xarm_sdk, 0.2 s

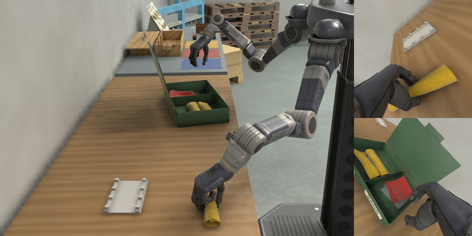R 531 -375 1003, 5 4 -100, 79 61 7, 39, tips 15 20 124, 23 74 125, 6 74 125, -10 40 66, -21 39 59. L 508 651 856, 0 0 -100, -99 -17 0, 25, tips 15 -22 125, 25 -61 127, 7 -62 126, -10 -40 66, -21 -39 60. Base. Camera 521 1647 1542, 6 -92 -38, -100 -5 -4
right.set_servo_cartesian([531.4, -374.5, 1003.4, 176.3, 0.1, 127.8])
right.set_gripper_position(350)
right.move_thumb(14.6, 19.8, 124.4)
right.move_index(23.3, 74.3, 125.1)
right.move_middle(6.4, 74.2, 124.9)
right.move_ring(-9.7, 39.7, 66.1)
right.move_little(-20.9, 38.7, 59.2)
left.set_servo_cartesian([507.7, 650.8, 855.9, -180.0, -0.2, -80.2])
left.set_gripper_position(218)
left.move_thumb(14.7, -22.2, 125.1)
left.move_index(24.7, -61.5, 126.5)
left.move_middle(6.8, -62.1, 126.5)
left.move_ring(-9.8, -40.2, 65.8)
left.move_little(-21.2, -38.8, 59.6)
base.move(0.0, 0.0, 0.0)

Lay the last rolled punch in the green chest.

right.set_servo_cartesian([531.3, -374.4, 1003.5, 176.2, 0.1, 127.8])
right.set_gripper_position(349)
right.move_thumb(14.7, 19.6, 124.4)
right.move_little(-20.6, 38.6, 59.2)
left.set_servo_cartesian([507.4, 650.8, 855.6, -180.0, -0.2, -80.2])
left.set_gripper_position(79)
left.move_thumb(15.7, -39.2, 122.1)
left.move_index(22.7, -53.5, 123.5)
left.move_middle(5.8, -55.1, 123.5)
left.move_ring(-9.8, -40.2, 64.8)
left.move_little(-21.2, -38.8, 58.6)
base.move(0.0, 0.1, 0.0)
